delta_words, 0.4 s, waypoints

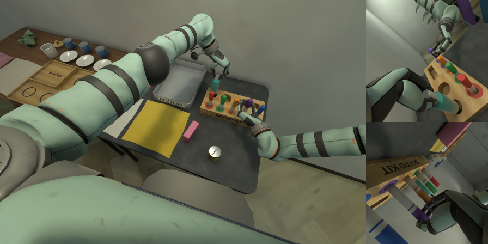R 264 497 367, 37 4 93, -93 1 37, 14, tips 13 26 105, 18 52 105, 3 52 105. L 146 466 497, 0 100 0, -95 0 31, 13, tips 12 -25 105, 17 -50 106, 3 -52 105. Base. Head 17 57. Camera 638, -1 87 50, 100 2 0

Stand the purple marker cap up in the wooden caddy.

R down 19 tipaway 0 close 14t501513496i499493497m500496498 L right 0 tipaway 0 close 13t503483495i499513495m500505498 B500500500
